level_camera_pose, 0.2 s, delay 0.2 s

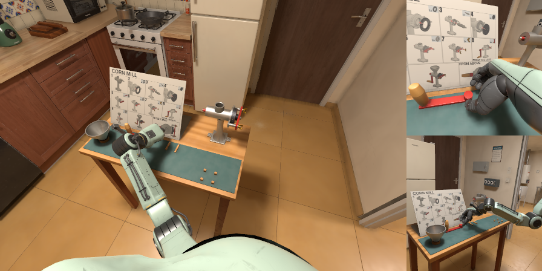R -261 693 595, -28 86 42, 74 -8 67, 42, tips 20 25 149, 31 87 150, 8 87 150, -13 49 80. Base. Head 31 49. Camera 739, 0 75 66, 100 0 0
R435673399472586542574492567042t500500500i500500500m500500500r500500500 B500500500 E500500

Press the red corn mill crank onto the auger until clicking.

R433679401471586541574493567042r501500500 E499500
